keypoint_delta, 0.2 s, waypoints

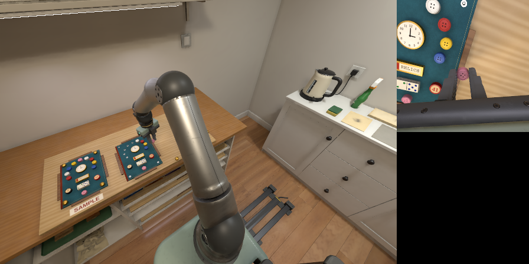R -263 630 549, 0 100 0, 57 0 82, 19. Base. Camera 700, 0 72 70, 100 0 0

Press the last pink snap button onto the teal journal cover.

R399500514514500512483500486 B500500500
